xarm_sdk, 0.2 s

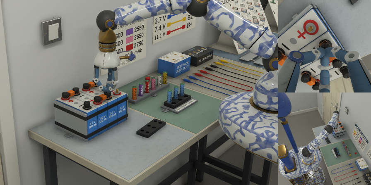R 537 350 153, 1 0 -100, -42 91 0, 0, tips 0 -7 144, 6 4 144, -6 4 144. Base. Camera -509 1455 853, 57 -70 -43, -77 -64 2
arm.set_servo_cartesian([537.2, 349.7, 153.2, -179.9, 0.4, -155.0])
arm.set_gripper_position(0)
arm.move_thumb(0.0, -6.8, 144.4)
arm.move_index(6.4, 4.1, 144.4)
arm.move_middle(-6.1, 4.0, 144.5)
base.move(0.0, 0.0, 0.0)

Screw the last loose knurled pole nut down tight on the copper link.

arm.set_servo_cartesian([536.2, 350.1, 147.9, -180.2, 0.0, -182.6])
arm.move_thumb(0.0, -4.2, 143.3)
arm.move_index(1.8, 1.0, 141.8)
arm.move_middle(-1.6, 0.8, 141.9)
base.move(-0.1, 0.2, 0.0)
